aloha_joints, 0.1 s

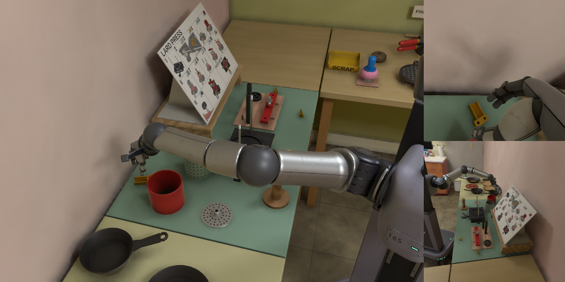R joints 116 23 -78 71 50 -40 31, 331 -693 137, 16 -7 -99, -36 -93 1, 39, tips 12 14 105, 20 65 105, 5 65 105, -9 34 55. Torso joints 677. Base. Camera 798 57 943, -55 -53 -65, -66 75 -5
[2.024, 0.407, -1.368, 1.234, 0.872, -0.706, 0.545, 0.48, 0.012, 0.014, 0.105, 0.020, 0.065, 0.105, 0.005, 0.065, 0.105, -0.009, 0.034, 0.055, 0.677, 0.000, 0.000, 0.000]

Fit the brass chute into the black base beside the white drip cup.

[1.916, 0.496, -1.384, 1.102, 0.866, -0.783, 0.725, 0.48, 0.012, 0.014, 0.105, 0.020, 0.065, 0.105, 0.005, 0.066, 0.105, -0.009, 0.034, 0.055, 0.677, 0.000, 0.000, 0.001]
